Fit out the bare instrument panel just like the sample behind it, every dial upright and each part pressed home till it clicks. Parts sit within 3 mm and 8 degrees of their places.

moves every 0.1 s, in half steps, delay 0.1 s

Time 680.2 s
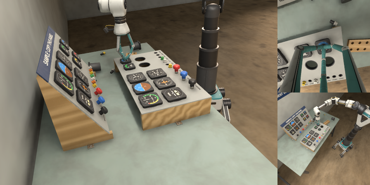C532 R471622540500600500547500588000t500493697i505503697m495503697e477530627

hold
hold
hold
R503476503i501501500m499501500
R503458503t500494499i506504500m494504500
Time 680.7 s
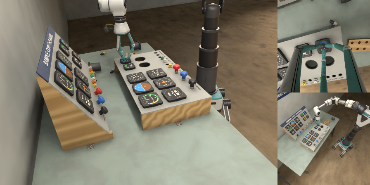C532 R472621540500600500547500588012t500487700i511506699m489506699e477530627

R502456501t500490499i509505500m491505500
Rt500492500
hold
hold
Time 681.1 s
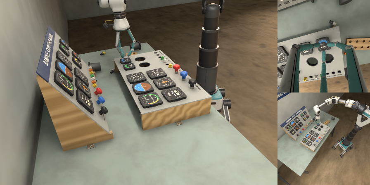C532 R472616540500600500547500588032t500478699i520511699m481511699e477528628

hold
B501501498
B504503492
B509507482
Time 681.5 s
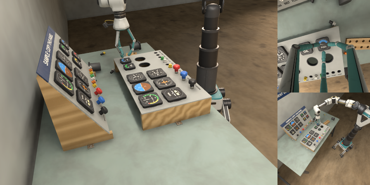C532 R471616540500600500548500588033t500477699i520511699m480511699e477528629

B514511473
B518515464
B522518455
B527521447
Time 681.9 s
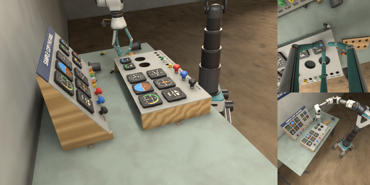C532 R466616549500600500557500582033t500477699i520511699m480511699e482528636

B531524440
B534526434
B536527429
B539528424
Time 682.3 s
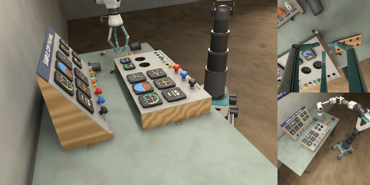C532 R461616565500600500572500570033t500477699i520511699m480511699e492528648

B541530421
B543531418
B543532417
B543532417
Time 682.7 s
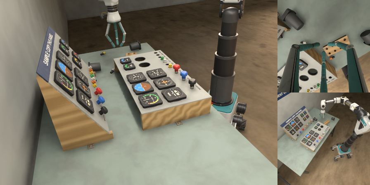C532 R457616587500600500586500551033t500477699i520511699m480511699e508528660

B542531419
B541530420
B539529423
B537528428
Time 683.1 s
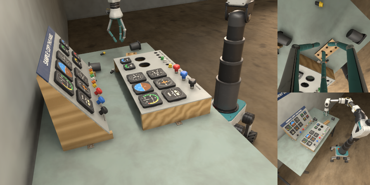C532 R460616609500600500596500529033t500477699i520511699m480511699e526528668

B534526434
B531523439
B528521446
B524518454
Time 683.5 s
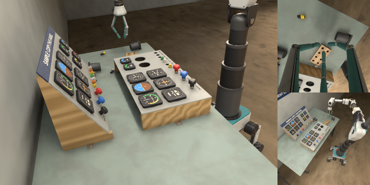C532 R465616625500600500599500511033t500477699i520511699m480511699e541528670

B519515463
B514511471
B509508480
B505504490
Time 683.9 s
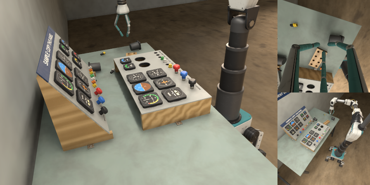C532 R468616632500600500600500502033t500477699i520511699m480511699e548528671

hold
hold
hold
hold
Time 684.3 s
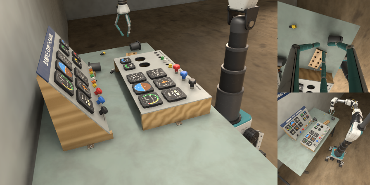C532 R468616633500600500600500501033t500477699i520511699m480511699e548528671

R501498498499498502500
R490506501492492515500
R474518505485482527500
R461528509477474542500
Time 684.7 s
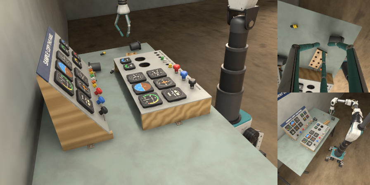C532 R466617633494600496600506505033t500477699i520511699m480511699e550526673

R453532510475468549500
R455530511477470549500
R457528510480474545500
R459528510481476547500
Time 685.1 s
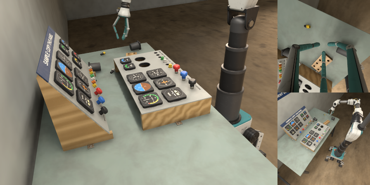C532 R457622633472594480593532519033t500477699i520511699m480511699e555520677

R456530507481476549500
R457528510485478548500
R459526510488482545500
R461526509490484545500
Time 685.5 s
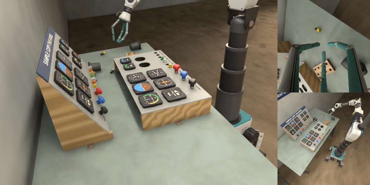C532 R449627633453582466579556526033t500477699i520511699m480511699e557520678

R463528509492486542500
R464530513492486542500e541620498
R465528515493488542500e553652489
R465528515494488543500e555666473
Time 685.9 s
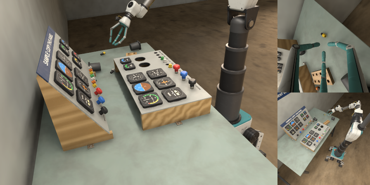C532 R441631634440568458562573529033t500477699i520511699m480511699e562534678

R463530509495490539500
R462532497495492533500
R467524489497494524500
R480514489
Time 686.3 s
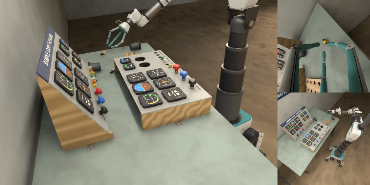C532 R434635635431554452546584529033t500477699i520511699m480511699e567556672

hold
R499498496499500504500
hold
hold
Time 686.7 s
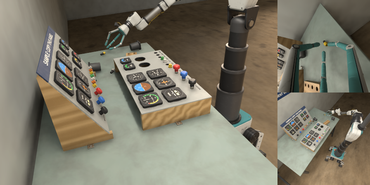C532 R433636634429552452543586529033t500477699i520511699m480511699e567559669

hold
hold
R486512489
R469528478
R460536472
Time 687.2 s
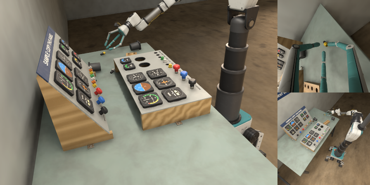C532 R431638632429551452542586529033t500477699i520511699m480511699e565562667

R465532473
R480526481
R491520490
R499516496
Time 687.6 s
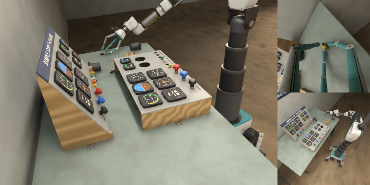C532 R426644629429551452542586529033t500477699i520511699m480511699e560566659

R502510499
R504508499
Ri500503501m500503501
Rm500504501
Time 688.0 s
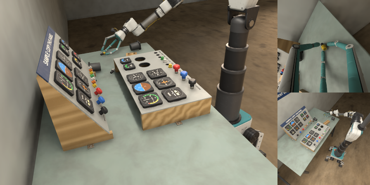C532 R425644629429551452542586529030t500477699i519508699m480508699e559567658

Rt500503500i498503501m502503501
Rt500505500i496501501m504501501
Rt500505500i496501501m505501501
Rt500505500i495500500m505501500
Rt500505500i495500500m505500500
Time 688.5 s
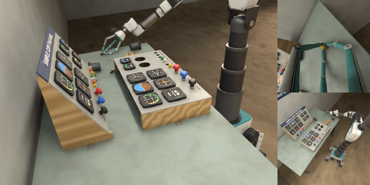C532 R425645629429551452542586529021t500483699i516506699m484506699e559568658

Rt500505500i495500500m505500500
Rt500500499i496500501m505500501
Rt500502499i498501500m503502500
Rt500509497i491497496m510497496
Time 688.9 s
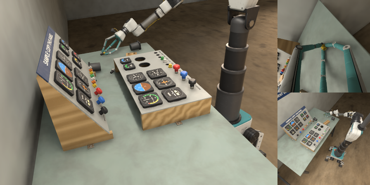C532 R425645629429551452542586529016t500484699i513505700m487505700e559568658

Rt500515495i484493493m517493493
Rt500518494i480490491m521490491
hold
Rt500516495
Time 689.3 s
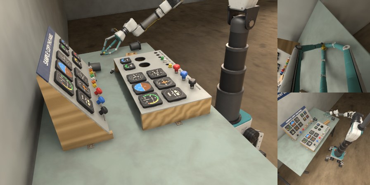C532 R425645629429551451542586529012t500487699i511505698m488504699e559568658

hold
hold
R515466502499502498500
R523432501498502494500
R529406493495504491500
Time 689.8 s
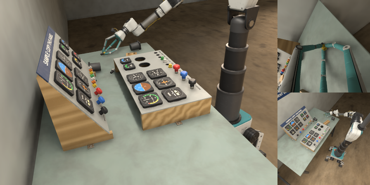C532 R426642629429552452543586528012t500488698i511505699m488505699e561565662

R531400476494506485500t500514495i481488491m521488490
R534398452489510476500
R541394434486514467500
R549408427483516463500
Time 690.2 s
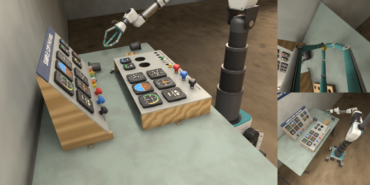C532 R431626624433557453554581522012t500488698i511505698m488505699e561546674

R554428430484518461500
R556446434484520461500
R552456437484522461500
R556468436484522461500
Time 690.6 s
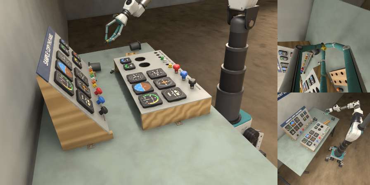C532 R440616612441566454572569508012t500488698i511505698m488505699e556524677

R561482432485524456500
R566490426486528454500
R572494418487532448500t500513495i480490491
R582494411487538443500
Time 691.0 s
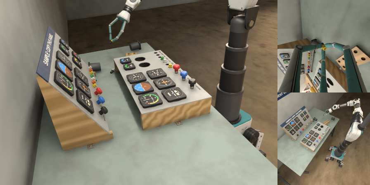C532 R451615601452575455586550492012t500488698i511505698m488505699e554520676

R593494406489544441500e479520485
R602492401492550438500e475526480
R611494401496554437500
R614492400498556436500
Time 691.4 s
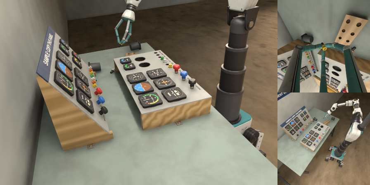C532 R467615585469587461592518466012t500488698i511505698m488504699e550524673

R617494403500556435500
R621494402502558437500
R626494403502556437500
R629492400503554441500
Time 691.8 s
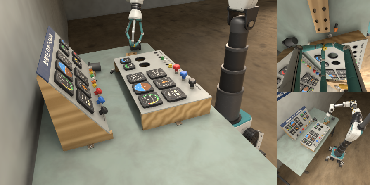C532 R488615570490594468578488439012t500488698i511505698m488504699e544530666

R629492401505550446500
R632490403507544454500
R628492410508536462500
R608502427506526471500
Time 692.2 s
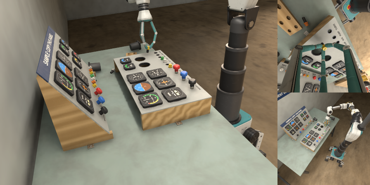C532 R510614555508595471554472421012t500488698i511505698m488504699e537538658

R580510445505518480500
R551512466503510489500t500513496i480488491m522489490
R528508481
R514502492501502498500
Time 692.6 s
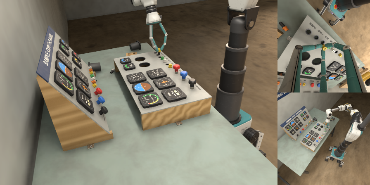C532 R521616548514595472545469416012t500488699i511504698m488504699e535542653

hold
hold
R504498499
hold
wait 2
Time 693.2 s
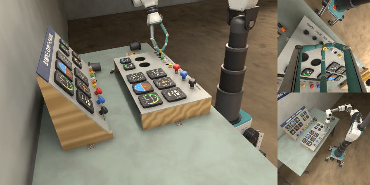C532 R521616547514595473544469416012t500487699i511504698m488504699e535542652

hold
R502498499
hold
R502500499
hold
R502498499
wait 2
R502508501493504498500t500515495i477488489m523487488
R501520504486506496500t500517494i475487488m525486487
R500530506486506496500
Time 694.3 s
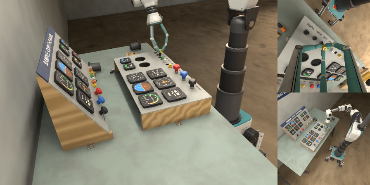C532 R521617547515595471543467416012t500487699i511504698m488504698e536542654

R501532504
R502536499
R501542498
R504544499
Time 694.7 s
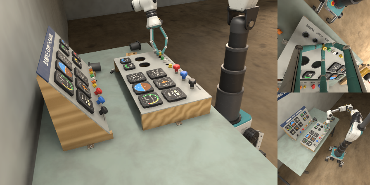C532 R521623548516593466541462417011t500488699i511504698m488504698e538544656

R504540499t500519493i475488489m525488489
R505540496
R505534494t500511497i479487491m521488491
R506524492t500505500i486490495m514491495e499502498
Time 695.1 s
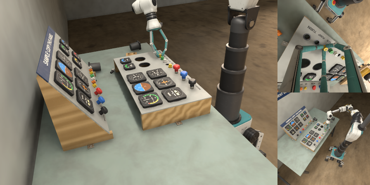C532 R520625549515593465541462417010t500494695i512509698m489508698e538544656

R506510492t500499503i492493498m507494498
R508498491
R508490491
R508490493
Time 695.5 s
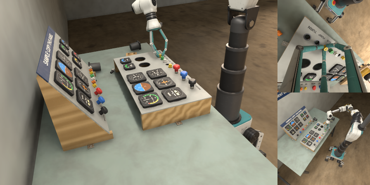C532 R521624549515593466541462417011t500492697i513508699m488507699e538543656

R507492494
Rt500503499i492497497m508498497
hold
hold
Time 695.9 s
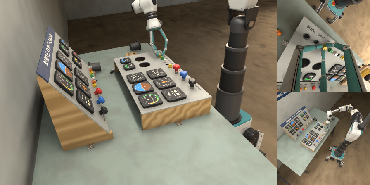C532 R521624548516593466541463417012t500490698i512506699m488505699e538543656

hold
Rt500502500i496499499m504499499
Rt500501500i500500501m500500501
Rt500499500i501501500m499501500
Rt500498500i501501500m499501500
Rt500498500i502501499m498501499
Rt500498500i502502500m498502500
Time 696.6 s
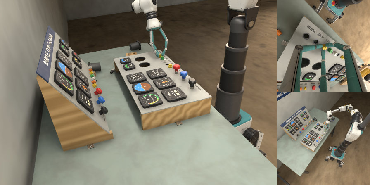C532 R521623548516593466541463417016t500488698i514507700m486506700e538543656

Rt500496500i503502500m497502500
Rt500496500
hold
Rt500497500
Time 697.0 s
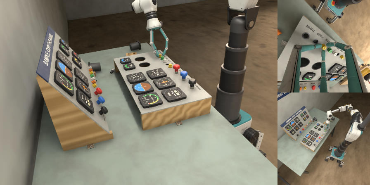C532 R521623548516593466541462417023t500484697i517509700m483508700e538543656

hold
R501498502
R502494499507500502500t500498501
R505486494517498508500
R507480488531498514500
R509474483541500519500
